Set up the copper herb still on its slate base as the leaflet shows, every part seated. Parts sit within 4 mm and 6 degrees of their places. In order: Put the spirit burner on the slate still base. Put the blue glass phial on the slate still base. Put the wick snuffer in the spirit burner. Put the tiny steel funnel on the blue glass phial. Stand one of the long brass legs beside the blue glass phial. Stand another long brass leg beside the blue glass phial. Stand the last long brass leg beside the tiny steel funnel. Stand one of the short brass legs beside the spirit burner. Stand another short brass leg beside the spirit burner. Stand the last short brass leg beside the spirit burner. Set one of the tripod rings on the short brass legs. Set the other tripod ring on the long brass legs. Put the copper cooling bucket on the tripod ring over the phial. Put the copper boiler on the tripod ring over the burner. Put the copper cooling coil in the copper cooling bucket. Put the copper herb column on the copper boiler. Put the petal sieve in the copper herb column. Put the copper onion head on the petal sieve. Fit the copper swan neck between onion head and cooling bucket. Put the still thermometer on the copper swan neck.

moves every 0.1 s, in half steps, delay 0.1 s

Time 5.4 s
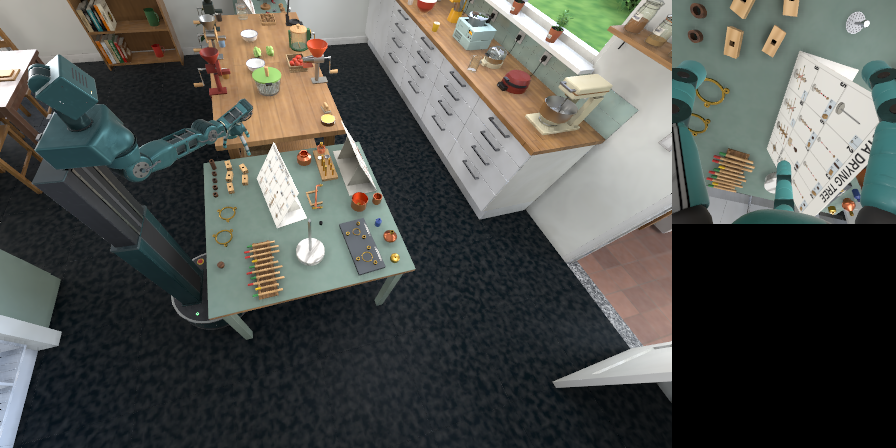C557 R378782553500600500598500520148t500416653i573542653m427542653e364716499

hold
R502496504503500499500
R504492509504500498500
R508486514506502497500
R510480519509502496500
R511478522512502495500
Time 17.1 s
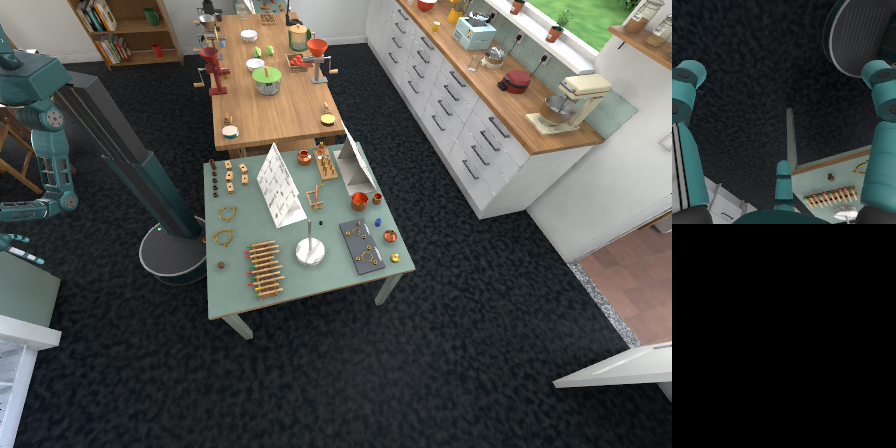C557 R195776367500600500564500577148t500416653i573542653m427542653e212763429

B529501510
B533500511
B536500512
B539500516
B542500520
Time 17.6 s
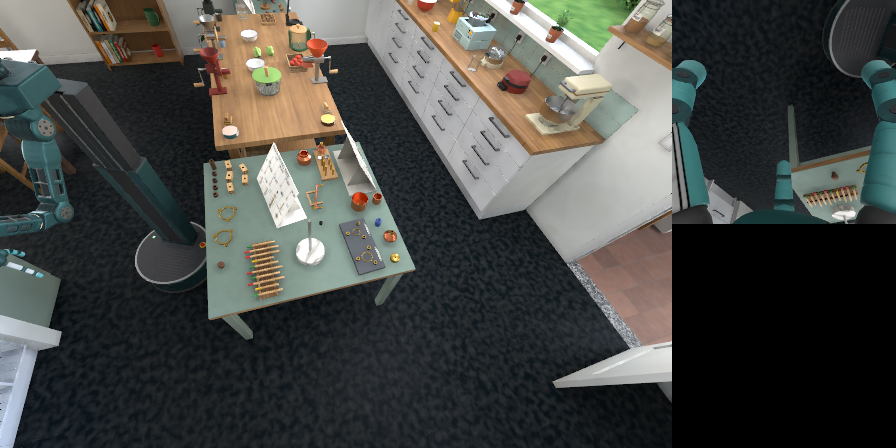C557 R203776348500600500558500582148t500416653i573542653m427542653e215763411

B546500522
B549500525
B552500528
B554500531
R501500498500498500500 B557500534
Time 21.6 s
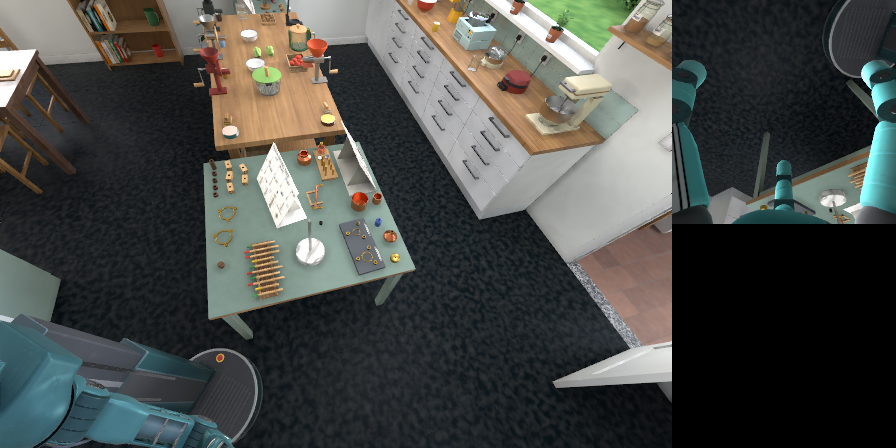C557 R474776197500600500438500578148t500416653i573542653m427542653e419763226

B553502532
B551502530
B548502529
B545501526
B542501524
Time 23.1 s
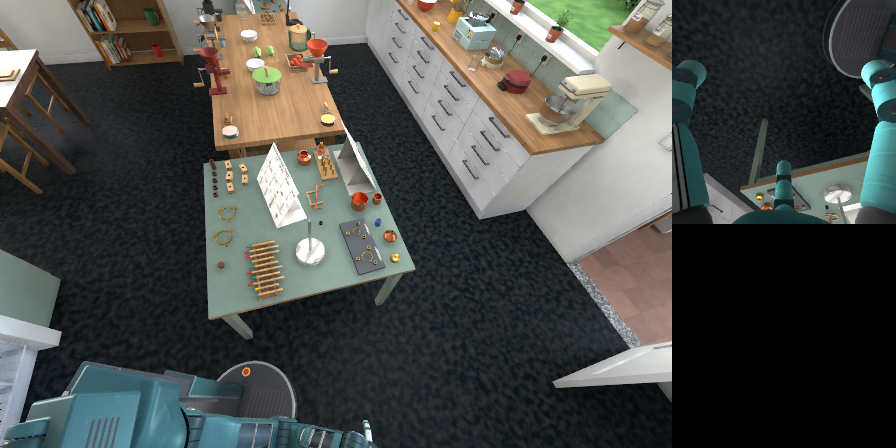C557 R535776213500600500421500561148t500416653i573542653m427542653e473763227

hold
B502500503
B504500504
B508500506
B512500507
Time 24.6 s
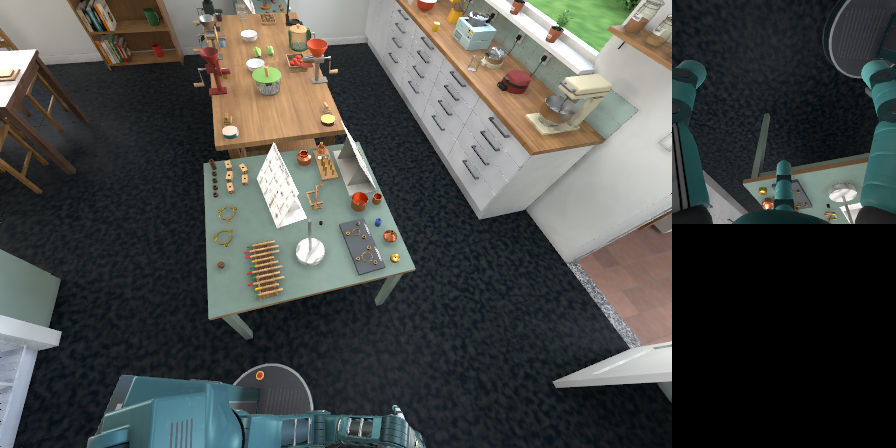C557 R568776225500600501414500551148t500416653i573542653m427542653e504763232

R503502502 B549501524
B552501526
B554501527
B557501528
B560502530
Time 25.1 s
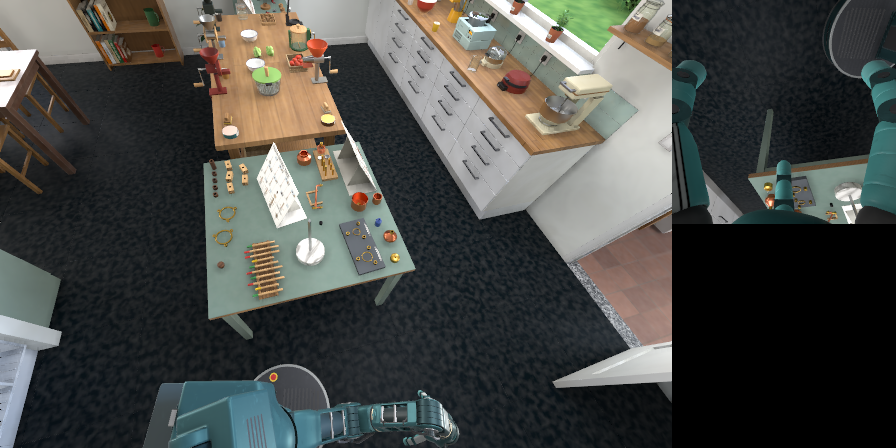C557 R595776237500600501410500543148t500416653i573542653m427542653e531763239

B563502532
B565502532
B567502532
B568502535
B570503536
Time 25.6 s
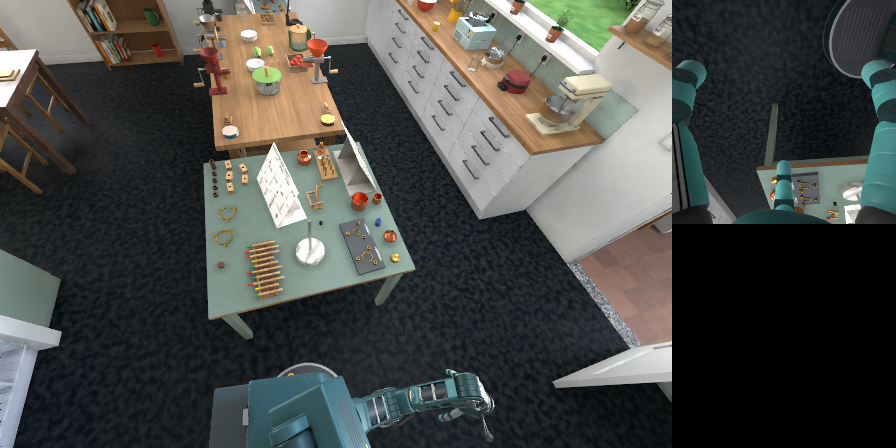C557 R624776254500600501406500534148t500416653i573542653m427542653e563763250

B573503536
R499500502 B575503536
B576503536
B577503538
B578503538
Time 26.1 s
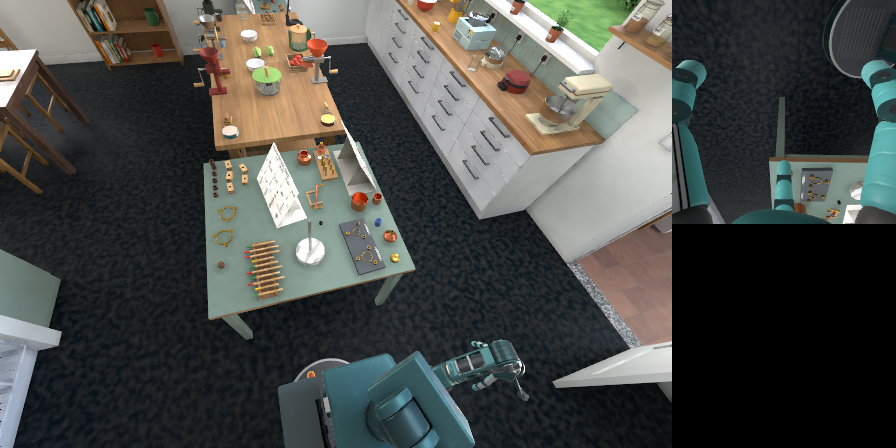C557 R660776283500600501402500519148t500416653i573542653m427542653e597763268

B578503538
B580503539
B581503539
B581503540
B581503540
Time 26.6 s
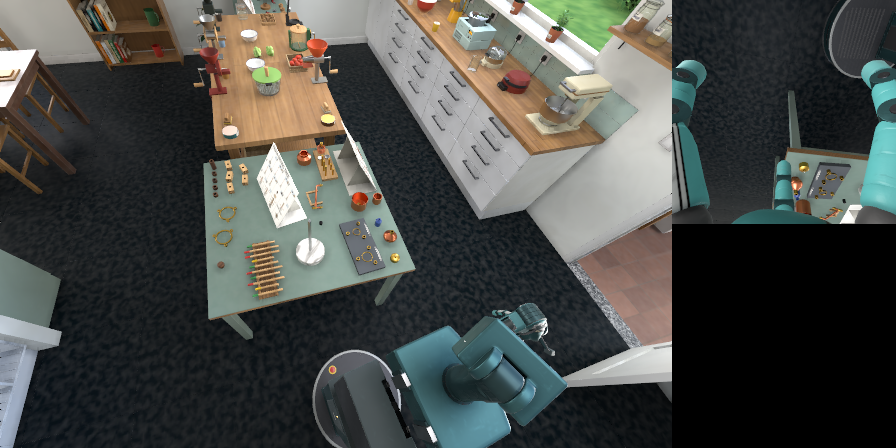C557 R688776312500600501400500507148t500416653i573542653m427542653e631763292

B581503540
B582503540
B582503540
B581503540
B581503540
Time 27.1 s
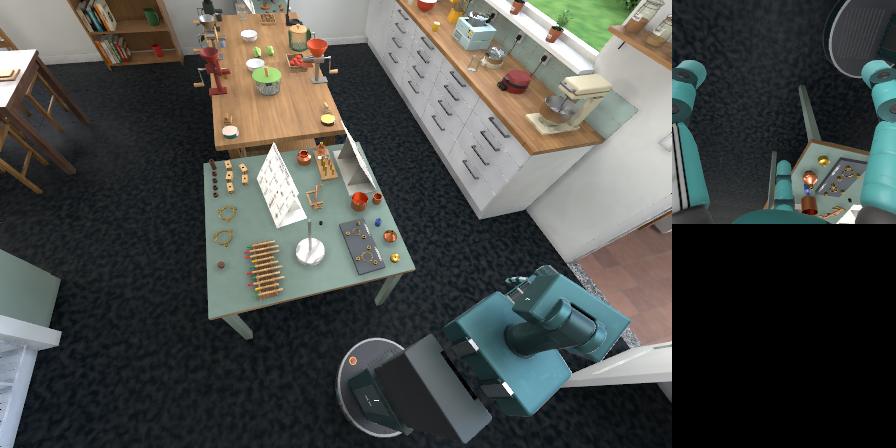C557 R718776353500600501400500491148t500416653i573542653m427542653e662763321

B580503539
B579503538
B578503538
B577503538
B576503537
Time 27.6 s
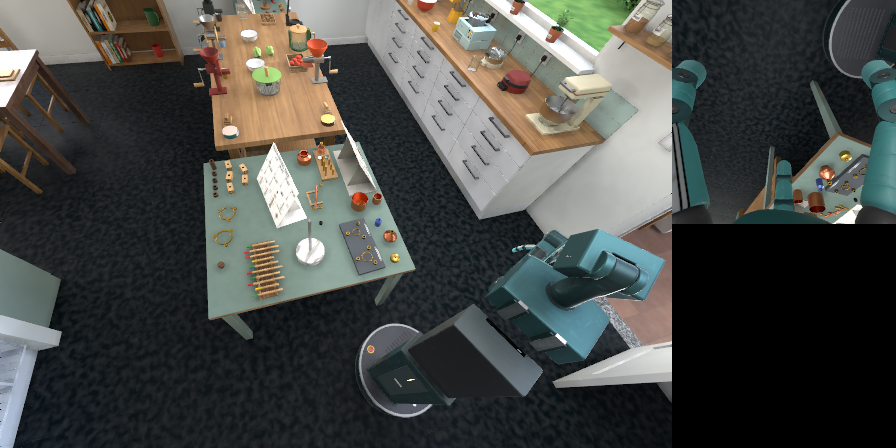C557 R737776388500600501402500478148t500416653i573542653m427542653e688763353

B574503536
B573503535
B571502534
B569502532
B567502532
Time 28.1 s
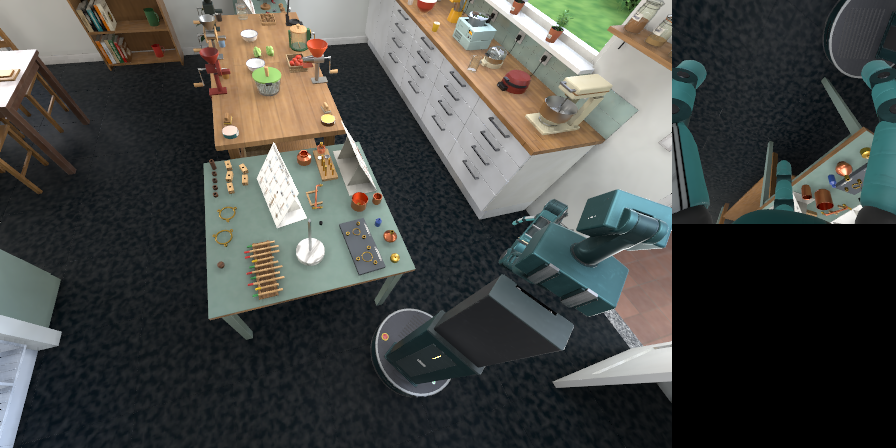C557 R753776431500600500407500464148t500416653i573542653m427542653e707763385

B565502532
B563502530
B560502528
B557502527
B555501525
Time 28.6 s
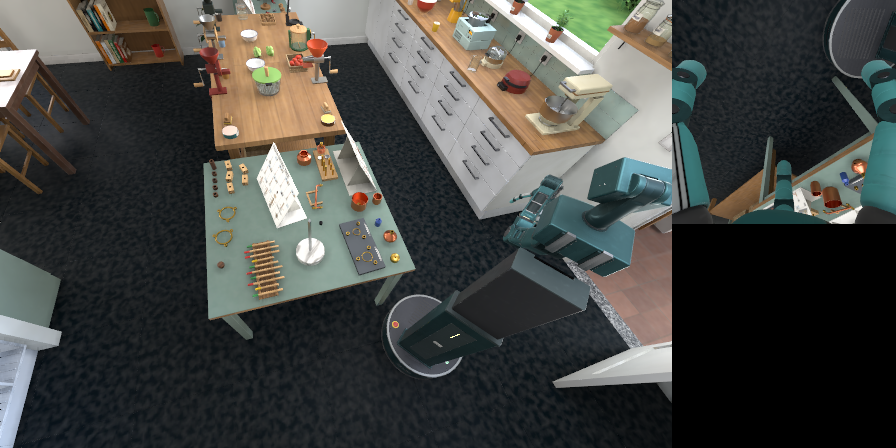C557 R760776466500600500411500454148t500416653i573542653m427542653e720763415

B552501524
B550501523
B546501523
B543501520
B540501519
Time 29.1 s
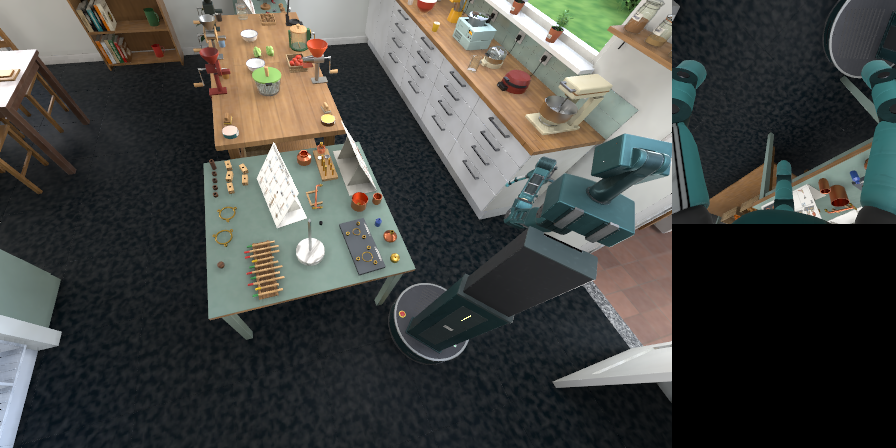C557 R764776491500600500415500447148t500416653i573542653m427542653e728763439

B537501517
R499498497 B534501515
B530500513
B527500511
B523500511
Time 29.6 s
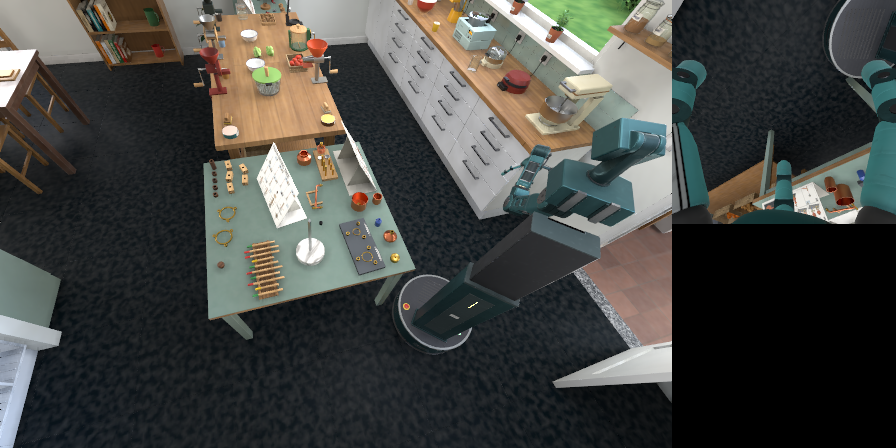C557 R765776510500600500418500442148t500416653i573542653m427542653e732763455

B519500510
B516500508
B513500507
B509500506
R501500498 B505500504
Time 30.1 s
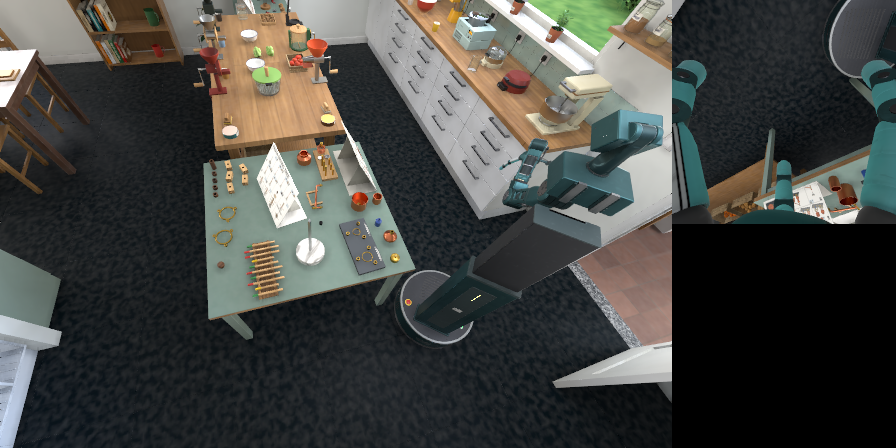C557 R765776520500600500420500440148t500416653i573542653m427542653e734763463

B502500503
B503500506
B507500512
B513500518
B517500523
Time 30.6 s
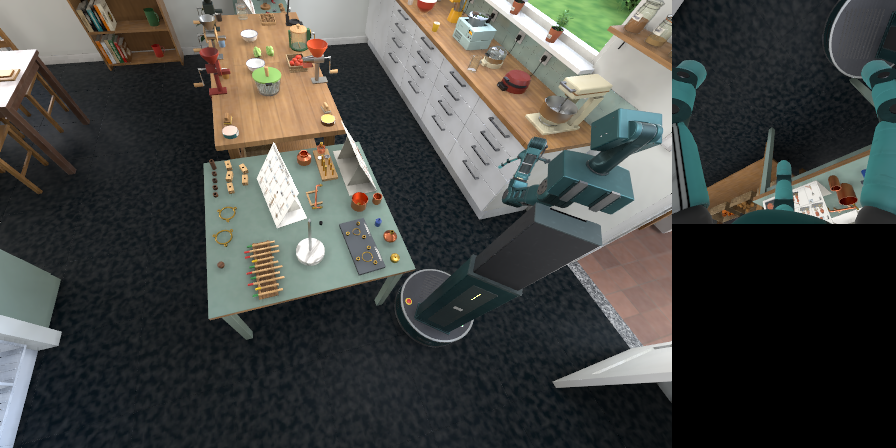C557 R763776522500600501421500438148t500416653i573542653m427542653e734763466

R501504507 B522501529
R500502504 B526501535
B531501540
B535501545
R499500502 B540502552
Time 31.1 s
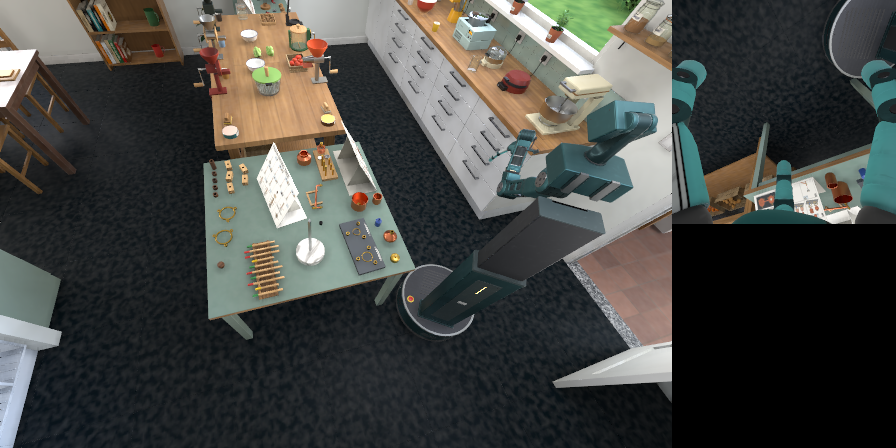C557 R751776543500600501431500428148t500416653i573542653m427542653e729763482

B543502558
R497502505 B546503562
B550503567
B553503571
B556504574
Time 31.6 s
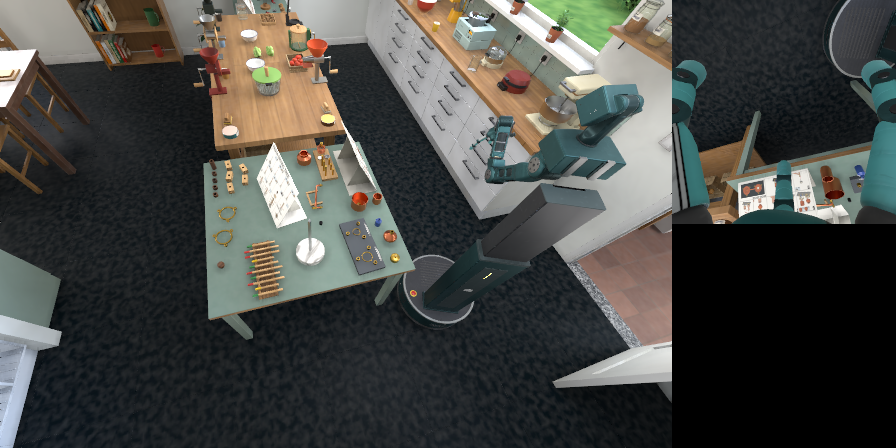C557 R727776569499600500447500415148t500416653i573542653m427542653e717763508

B558504579
B561505582
B562505584
B564505586
B565506587
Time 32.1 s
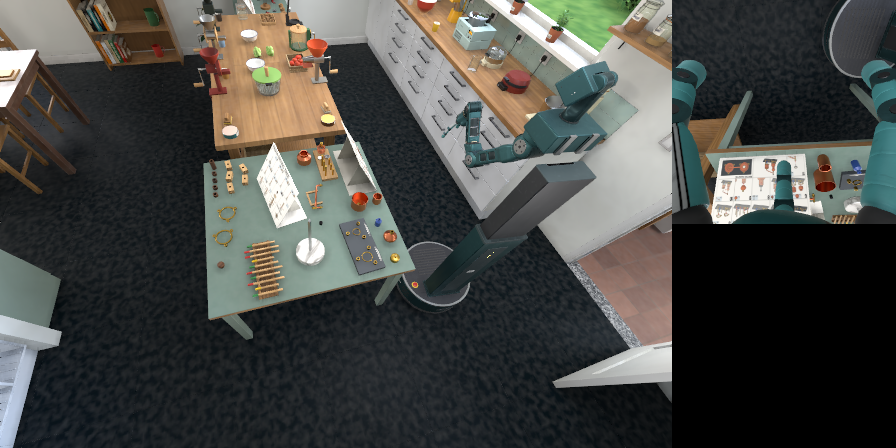C557 R686776597499600500473500404148t500416653i573542653m427542653e694763536

B567506590
B567506590
B567506588
B567506590
B567506589
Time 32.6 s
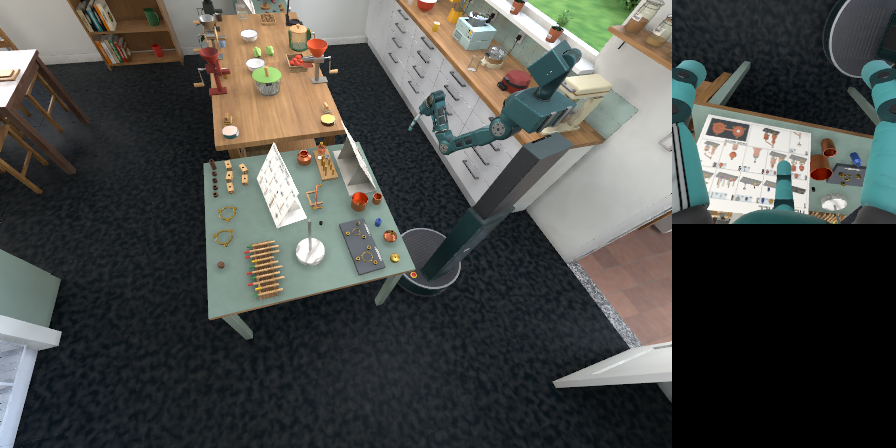C557 R633776613499600500505500400148t500416653i573542653m427542653e659763557

B566506588
B565506586
B563506584
B562506582
B560505579
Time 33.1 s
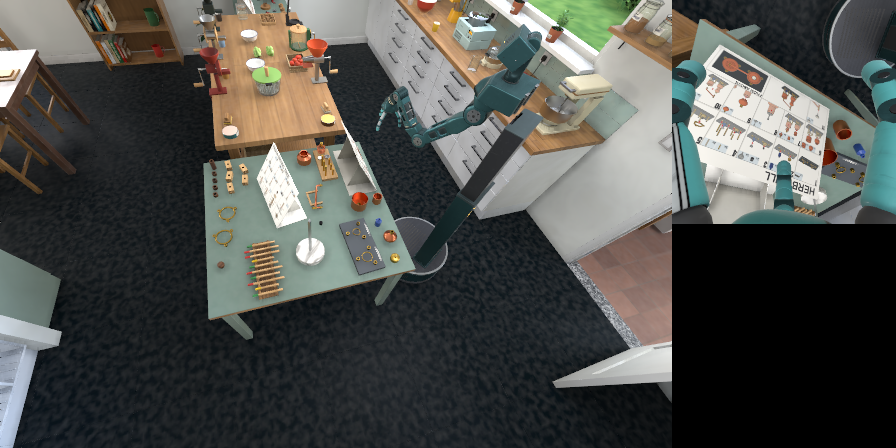C557 R579776611500600500536500407148t500416653i573542653m427542653e622763566

B557505574
B554505570
B551504566
B548504560
B545503556
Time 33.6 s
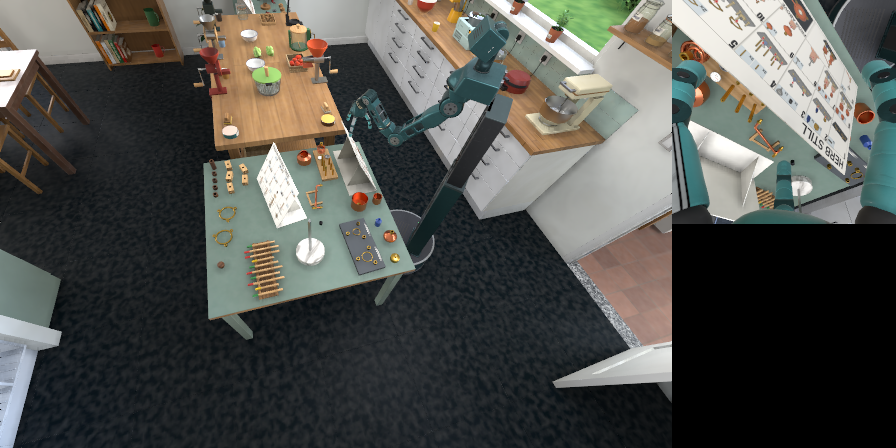C557 R532776594500600500562500421148t500416653i573542653m427542653e589763564

B541503551
B537502544
B533502539
R504498500 B529501533
B524501527
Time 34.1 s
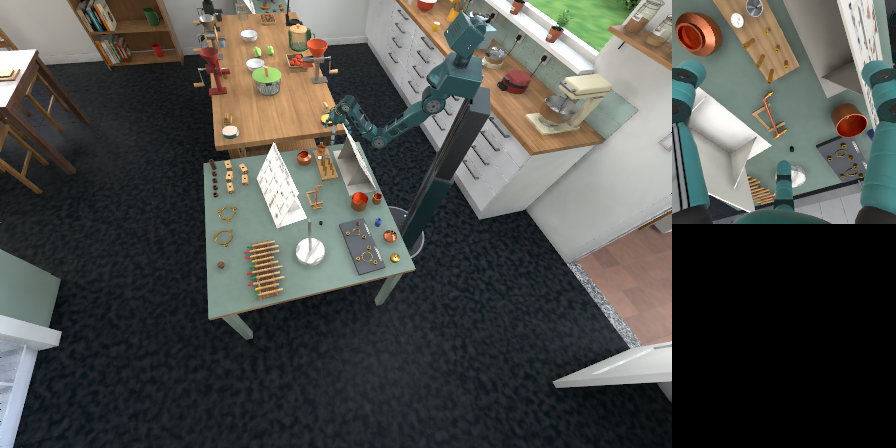C557 R506776577500600500575500433148t500416653i573542653m427542653e568763558

B520501521
R502498501 B516501517
B511500511
R501498503 B505500505
R503498502
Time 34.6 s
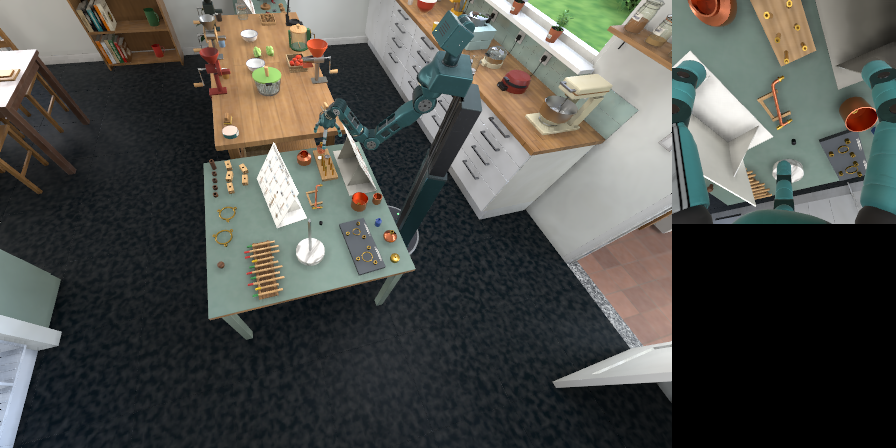C557 R497776571500600500578500438148t500416653i573542653m427542653e560763556

hold
hold
hold
hold
hold
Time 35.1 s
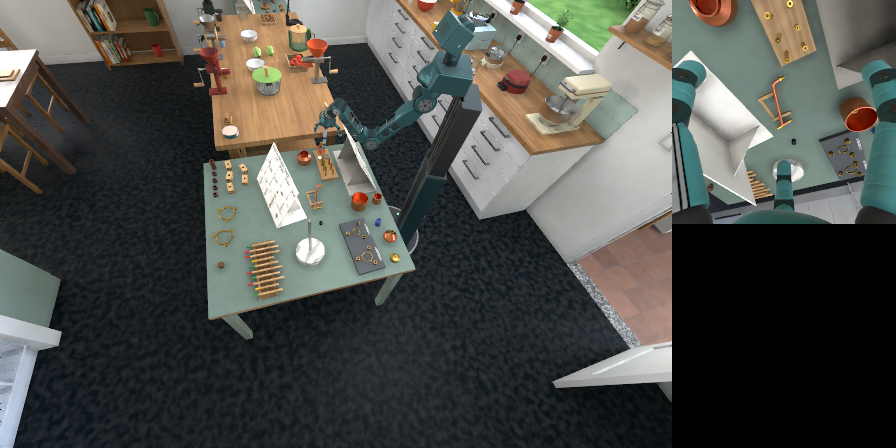C557 R498776571500600500578500438148t500416653i573542653m427542653e561763556

hold
hold
R498500503496506502500
R493502508491514504500
R486504513482524508500
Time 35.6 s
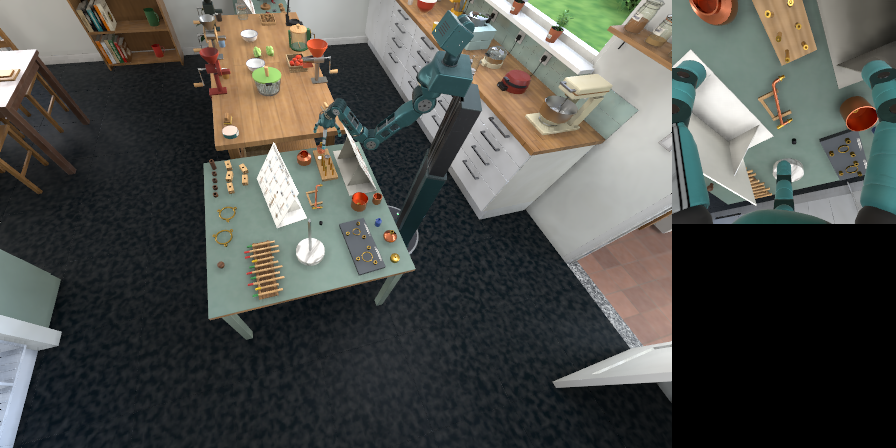C557 R498776571499600498577500436148t500416653i573542653m427542653e560763556

R481506517474532510500
R480506523470540513500
R478504527469544515500
R479500529469544515500
R478498531469544515500
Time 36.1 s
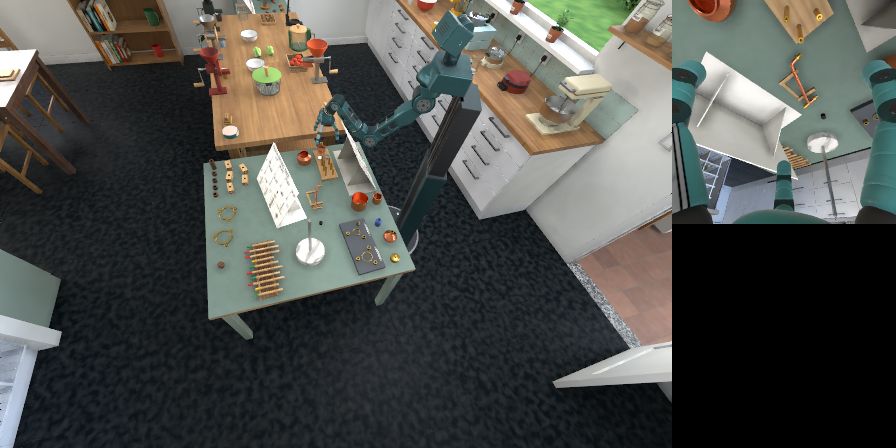C557 R492778576484596477553488416148t500416653i573542653m427542653e560762563

R479496534469544515500
R478496538469544515500
R479494541470544513500
R482492545472546514500
R483492550472546514500
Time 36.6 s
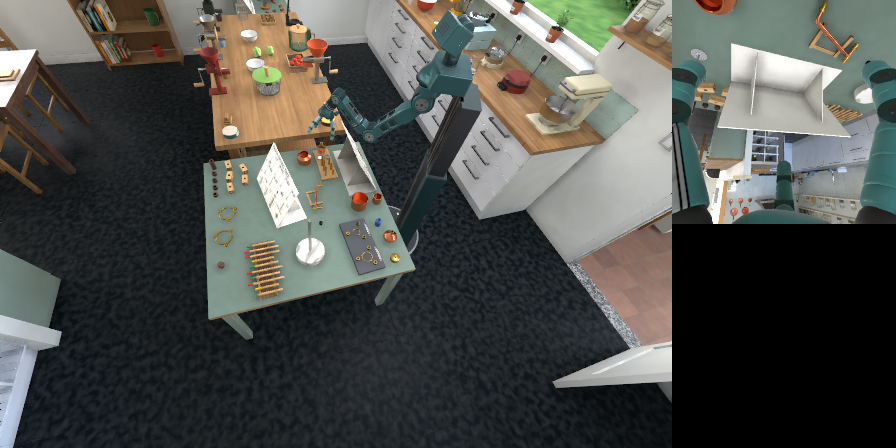C557 R486776585461584462520468407148t500416653i573542653m427542653e562761571

R484490553472546514500
R486490554470546513500
R488490558471546511500
R492490562471546511500
R495488566473546512500
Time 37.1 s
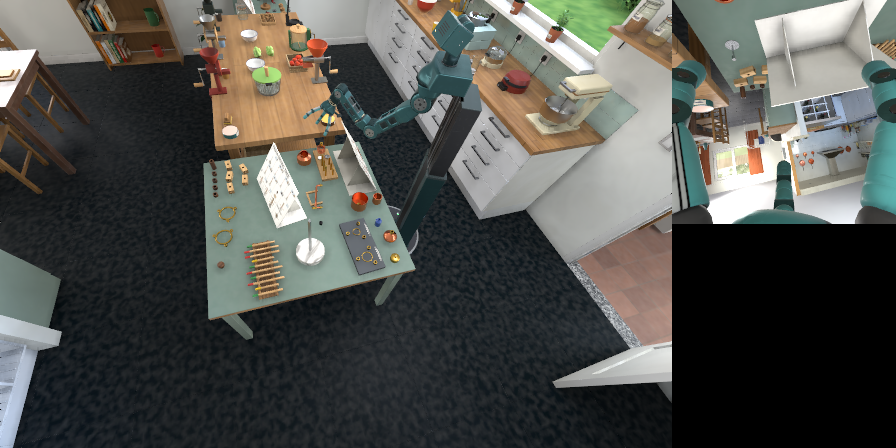C557 R482773599437569464489445417148t500416653i573542653m427542653e564760578

R498488568473546512500
R500488569473546512500
R505490572471546511500
R509492574471546511500
R512492576471548511500
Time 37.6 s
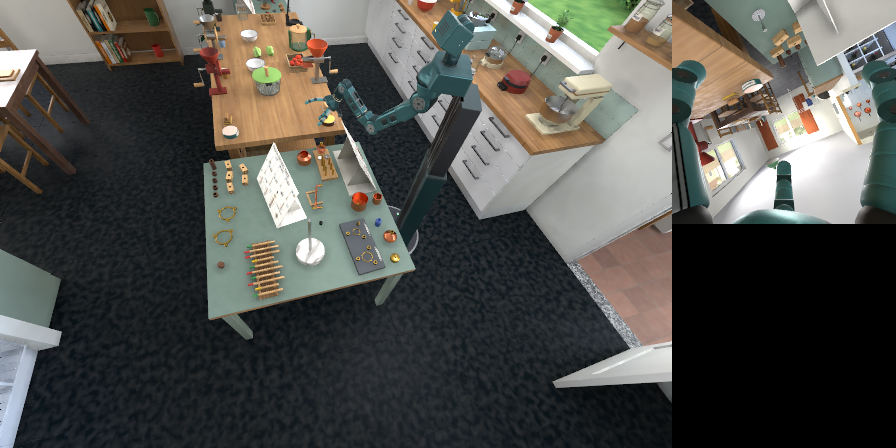C557 R481770617418553478466425443148t500416653i573542653m427542653e568759585

R516492578473548512500
R522494579473546512500
R526496579471546511500
R529498579472546509500
R532498578472546509500
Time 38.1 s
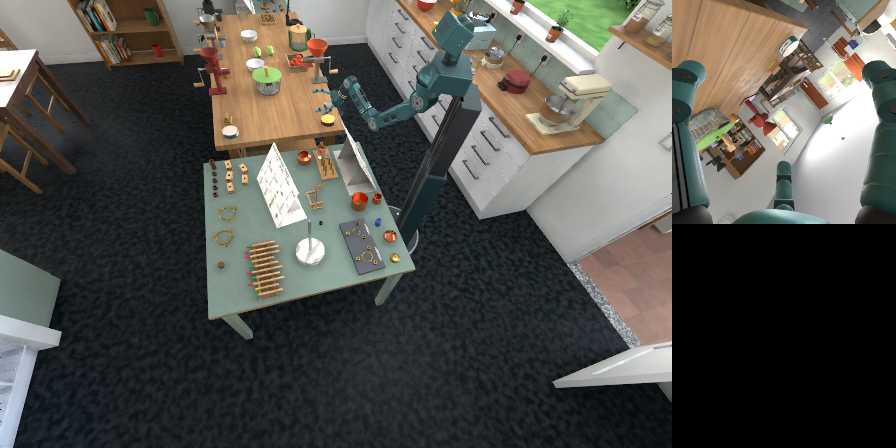C557 R487768640409541505458410485148t500416653i573542653m427542653e572758592

R537500576472546509500
R544502577472546509500
R547504575472548509500
R550506574469548510500
R555508570469546510500
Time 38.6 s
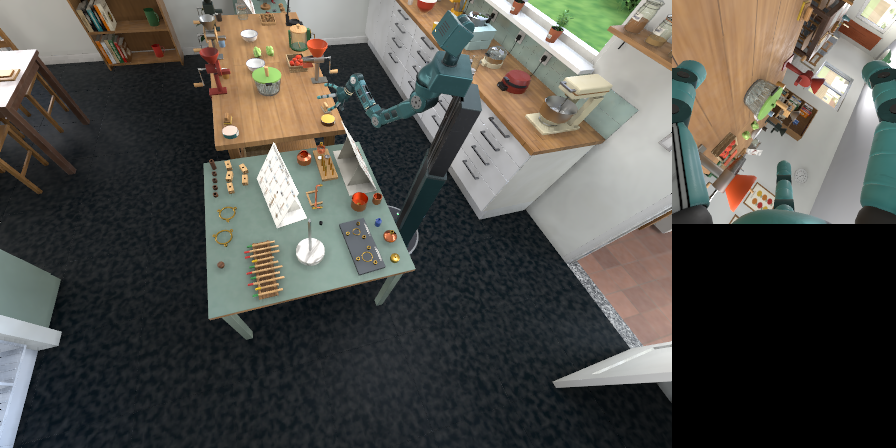C557 R498769660414538532469408525148t500416653i573542653m427542653e578757597

R557510569472546509500
R561510567472546509500
R563512563469546510500
R568514559469546510500
R570516556469546510500
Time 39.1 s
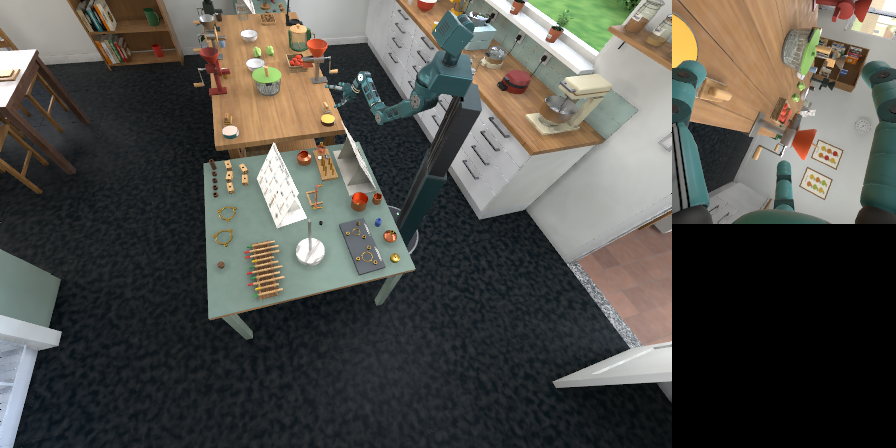C557 R513771676426542552490416554148t500416653i573542653m427542653e584756602

R572518552470544508500
R574518549469544510500
R575520542469544510500
R577520539469546510500
R577522534469544510500
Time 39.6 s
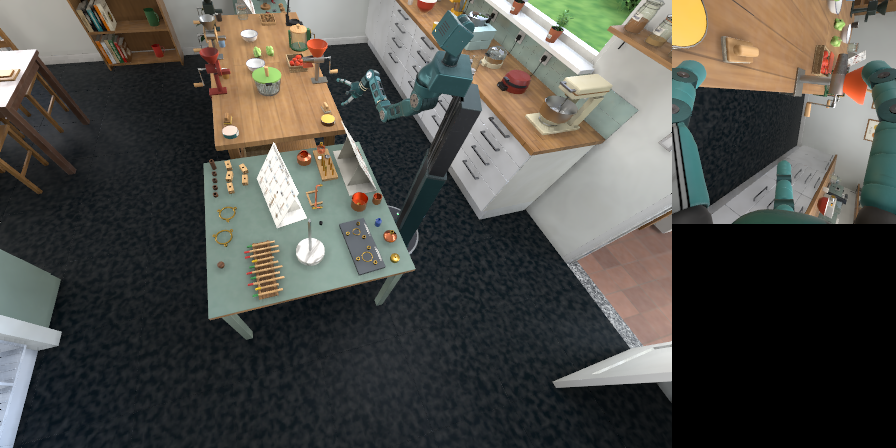C557 R532777689446553565523435572148t500416653i573542653m427542653e590755606

R577522530469544510500
R578522524466544511500
R577522518466544511500
R576522516466544511500
R576520511466542511500
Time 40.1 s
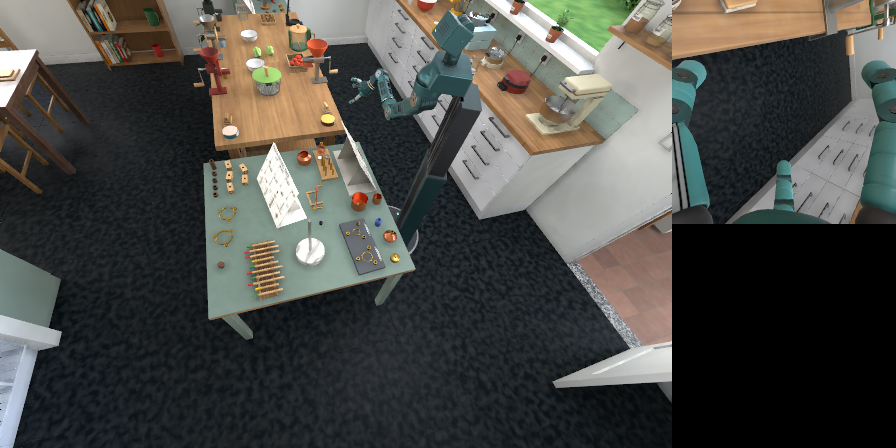C557 R552783696466568565557460572148t500416653i573542653m427542653e598754610

R575516506468542512500
R572514502466542511500
R570512498465542513500
R569508495465542513500
R568506490464540514500
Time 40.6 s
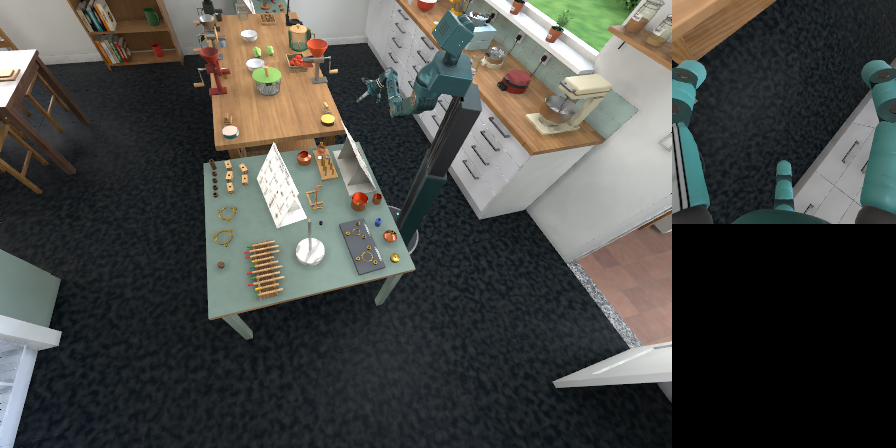C557 R572787696480583551584488553148t500416653i573542653m427542653e605753612

R565504486464540514500
R562504484464540514500
R561506482464540514500
R557506480465540517500
R554506478465540517500
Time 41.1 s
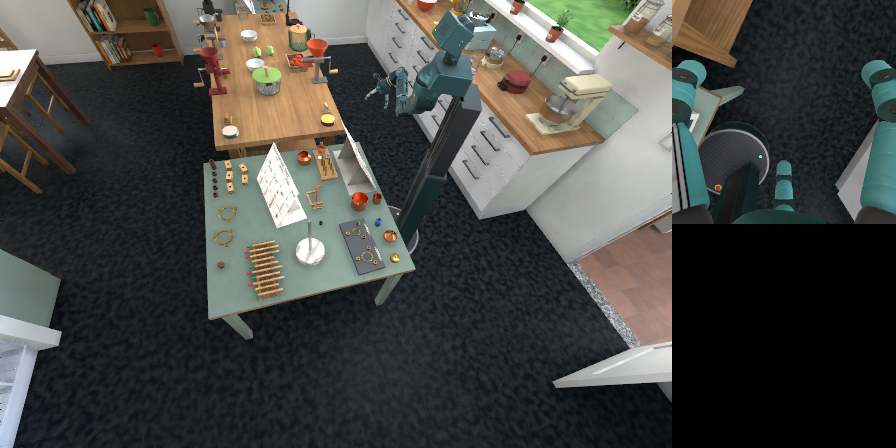C557 R589789691482595527598514516148t500416653i573542653m427542653e614751614

R551504476463538516500
R549504475462536518500
R547504474462536518500
R545504473464536519500
R541502473463536521500
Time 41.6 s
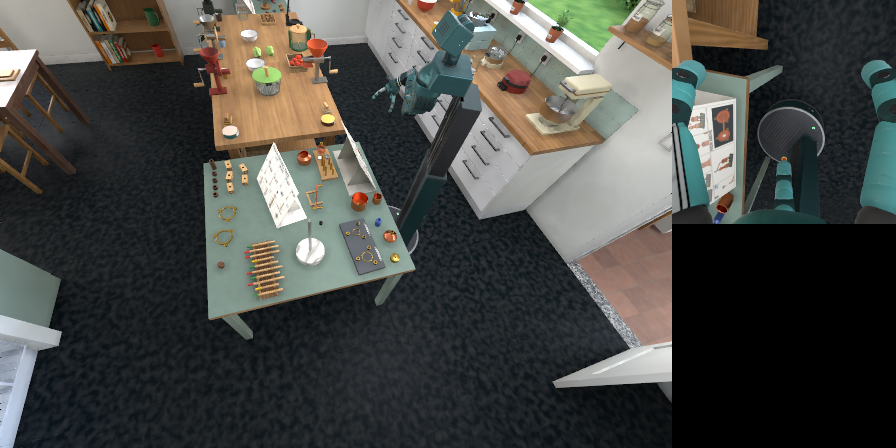C557 R600790685473596505594527481148t500416653i573542653m427542653e623750614

R539500472463536521500
R538496473462536522500
R537494475462534522500
R534490476464532523500
R531488478468530521500
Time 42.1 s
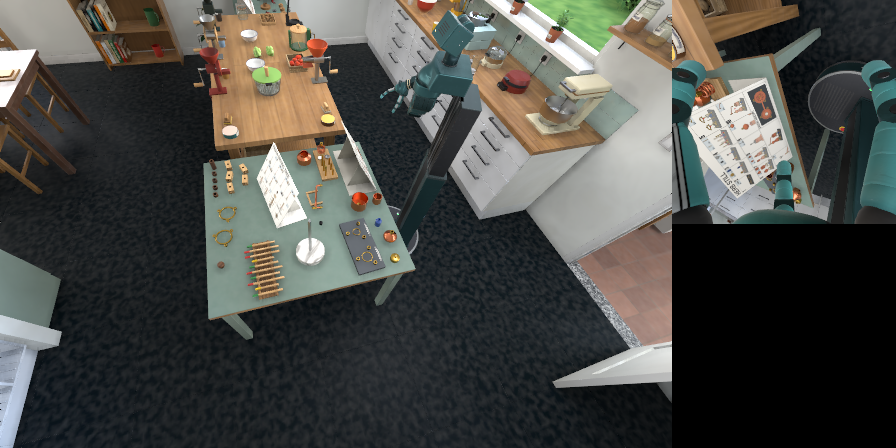C557 R610789677451586484574531440148t500416653i573542653m427542653e631749612

R523490483475522516500
R516492488484514512500
R506496494493506505500
hold
R498500499500500500500
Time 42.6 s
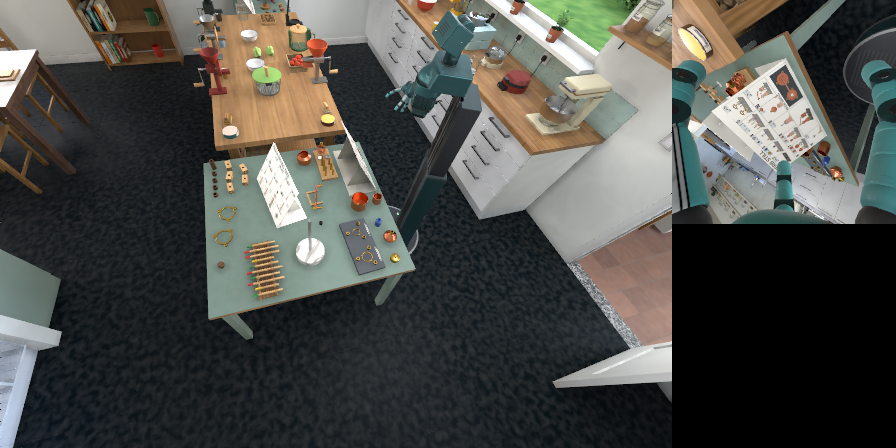C557 R613787674442579480564529428148t500416653i573542653m427542653e635749611

R500500500
hold
Rt500503500i498499500m502499500
Rt500508500i493496500m507496500
Rt500512500i490494500m510494500
Rt500510500i490494500m510494500
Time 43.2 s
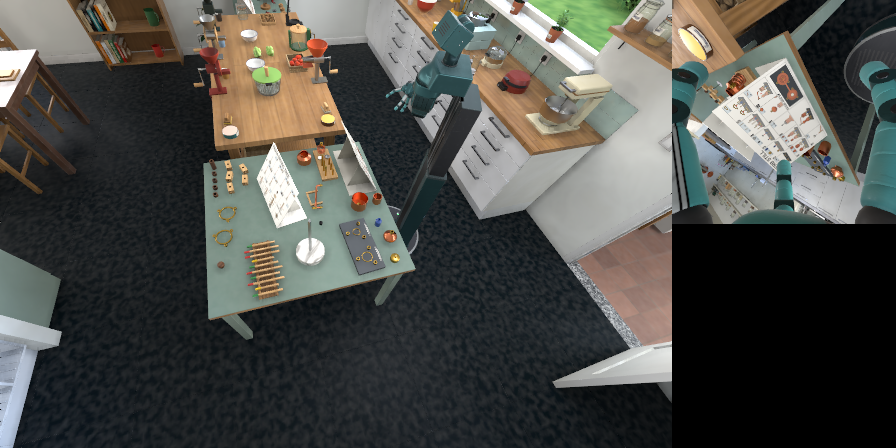C557 R614787674442579480563529428141t500421653i568539653m432539653e635749611

Rt500508500i491495500m509495500
Rt500505500i491495500m509495500
Rt500505500i491495500m509495500
Rt500506500i491495500m509495500
Rt500507500i491495500m509495500
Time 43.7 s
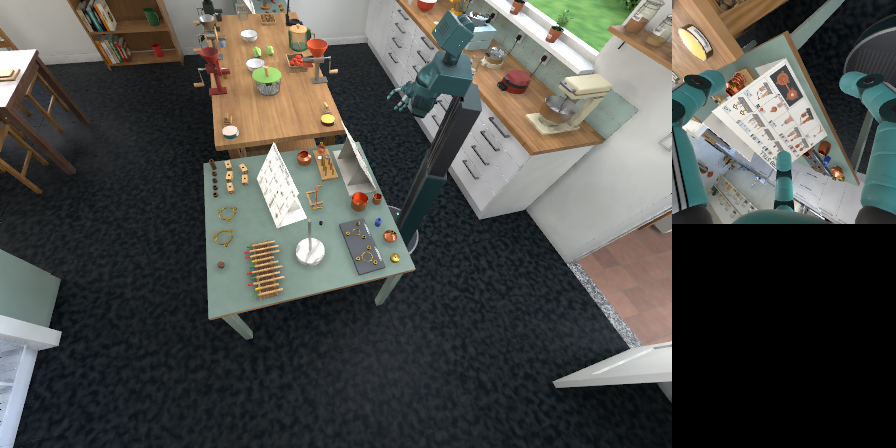C557 R614787674442579480564529428110t500433653i554531653m446531653e635749611

Rt500508500i490494500m510494500
Rt500508500i490494500m510494500
Rt500508500i490494500m510494500
Rt500508500i496498500m504498500
Rt500508500i496497500m504497500
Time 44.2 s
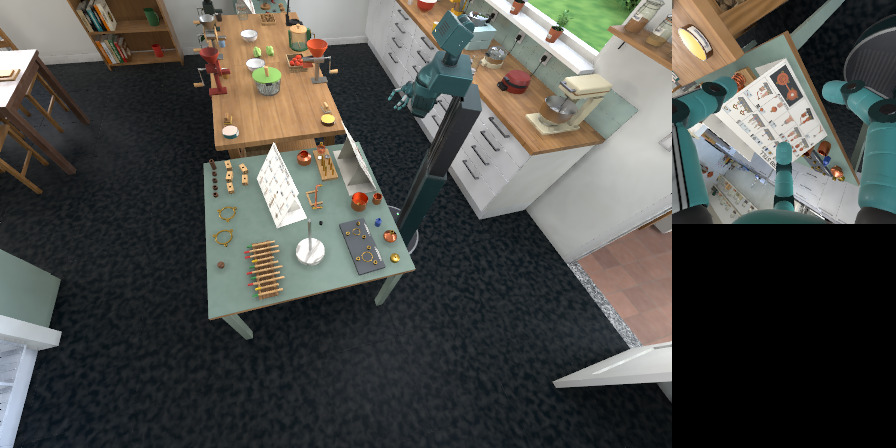C557 R614787674442579480564529428079t500447653i539523653m461523653e635749611

Rt500510500
Rt500502499i494497499m506497499
Rt500511497i483490495m517490495
Rt500503500i500500499m500500499
Rt500511499i492495498m508495498
